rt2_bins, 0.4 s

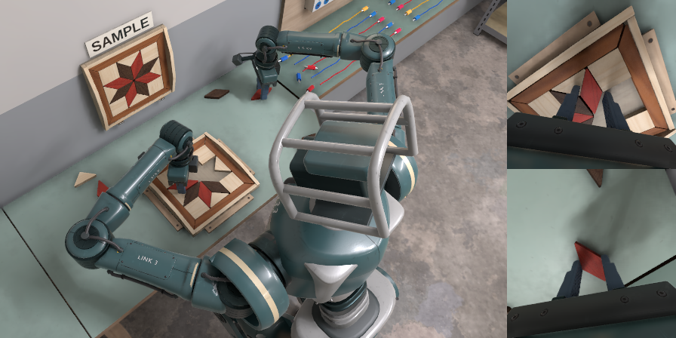R 522 -296 18, 0 0 -100, 89 -45 0, 34. L 411 106 26, 0 0 -100, 71 -71 0, 39. Base. Camera -122 422 1051, 36 -40 -84, -67 -74 6

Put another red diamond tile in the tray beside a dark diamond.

0 127 129 140 128 128 128 196 129 129 140 128 128 129 164 128 128 128
